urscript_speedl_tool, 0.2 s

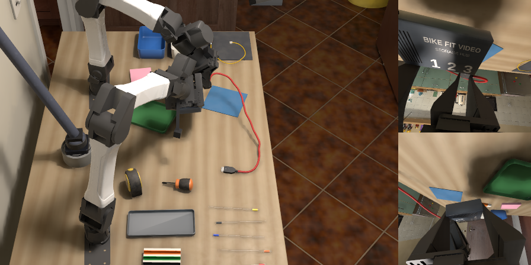R -9 1284 1296, 22 74 63, -97 23 6, 70. L 43 1261 1386, 62 79 -1, 6 -4 100, 20. Camera 2232, 1 73 68, 100 -2 0

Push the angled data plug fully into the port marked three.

speedl(in_tool([0.000, 0.000, 0.000, 0.00, 0.00, -0.01]), a=5) # right
rq_move(52) # right
speedl(in_tool([0.007, 0.000, -0.004, -0.01, -0.02, 0.00]), a=5) # left
rq_move(222) # left
